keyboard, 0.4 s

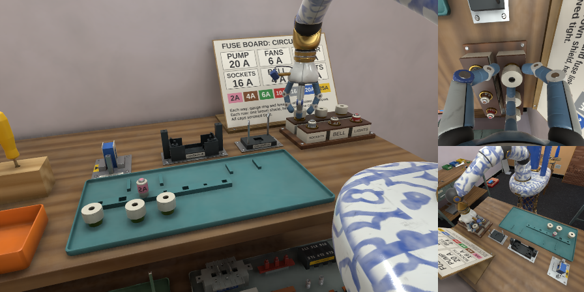R 239 291 856, -1 100 0, 32 1 95, 45, tips 0 -31 147, 26 15 146, -27 16 147. Base. Camera 371, -2 43 90, 100 4 0

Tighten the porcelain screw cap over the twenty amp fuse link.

> r1 q47 x1
